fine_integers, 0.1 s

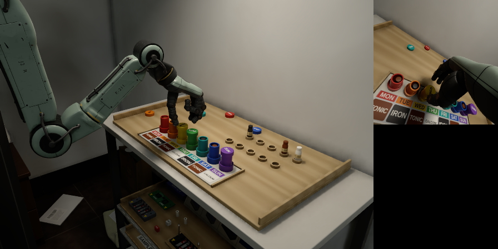R 469 214 103, 0 0 -100, 88 48 0, 43, tips 19 24 149, 31 86 151, 8 86 150, -13 51 69. Base. Camera 485 -733 528, -1 90 -43, 100 1 0
46926,21424,10330,16018,27023,45,4308,1943,2377,14932,3099,8615,15068,849,8576,14990,-1344,5060,6947,0,0,0

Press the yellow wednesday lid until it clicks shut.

49287,22412,10403,16025,27035,15,4701,1943,2299,14832,3057,8917,15065,847,8837,14990,-1344,4857,7717,19,-1,5
